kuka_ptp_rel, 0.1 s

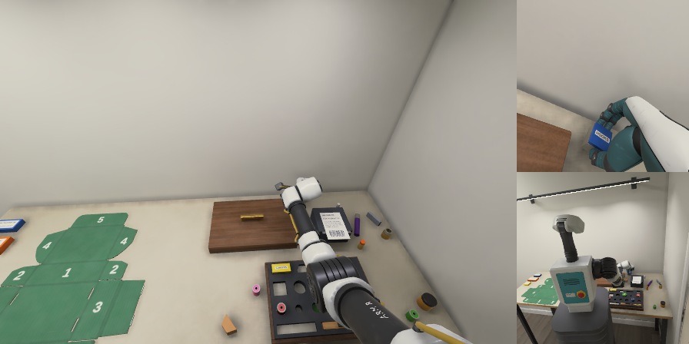R joints 36 8 51 -14 -44 28, 657 -356 39, 16 -7 -99, 90 -40 17, 34, tips 15 23 124, 24 72 125, 6 72 125, -10 41 58, -21 39 52. Torso joints 442. Base. Camera 77 -25 706, 75 -19 -63, -25 -97 0

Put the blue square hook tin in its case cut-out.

PTP_REL {A1 -0.82, A2 0.50, A3 5.95, A4 2.70, A5 -4.84, A6 -3.19}
GRIP(19.5)
